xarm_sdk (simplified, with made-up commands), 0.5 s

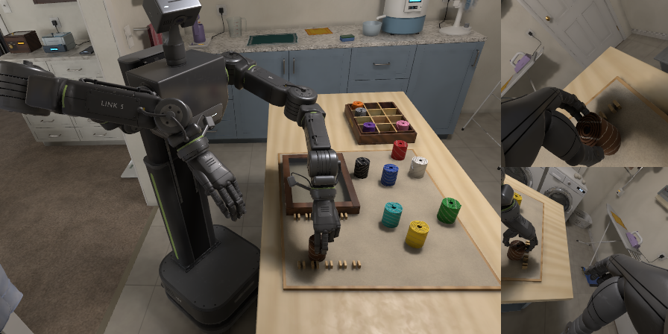R 503 -266 269, 0 0 -100, 100 0 0, 81, tips 13 -10 103, 18 89 104, 3 90 105, -11 90 102, -24 88 86. L 631 -82 67, 0 0 -100, -63 77 0, 45, tips 13 -11 105, 20 -69 105, 5 -68 105, -8 -34 55, -18 -33 49. Base. Camera 903 -594 723, -56 58 -59, 75 66 -7
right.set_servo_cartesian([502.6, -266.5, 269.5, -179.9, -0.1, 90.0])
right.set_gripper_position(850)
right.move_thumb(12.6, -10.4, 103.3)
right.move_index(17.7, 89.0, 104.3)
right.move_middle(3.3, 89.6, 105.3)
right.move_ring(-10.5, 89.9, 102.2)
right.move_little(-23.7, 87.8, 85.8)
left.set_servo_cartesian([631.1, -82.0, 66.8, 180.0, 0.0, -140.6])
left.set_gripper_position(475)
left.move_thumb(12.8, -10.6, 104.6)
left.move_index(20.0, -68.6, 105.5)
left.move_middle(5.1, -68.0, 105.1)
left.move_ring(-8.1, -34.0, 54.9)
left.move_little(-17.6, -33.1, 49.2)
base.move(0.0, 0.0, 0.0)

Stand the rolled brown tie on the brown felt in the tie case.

right.set_servo_cartesian([502.8, -266.6, 269.4, -179.9, 0.0, 90.0])
left.set_servo_cartesian([631.3, -80.4, 84.0, 179.9, 0.0, -140.6])
left.set_gripper_position(310)
left.move_thumb(12.9, -24.4, 102.7)
left.move_index(19.9, -61.6, 104.5)
left.move_middle(5.1, -61.0, 104.2)
left.move_ring(-8.0, -34.0, 51.1)
left.move_little(-16.8, -34.2, 44.9)
base.move(0.0, -0.1, 0.0)
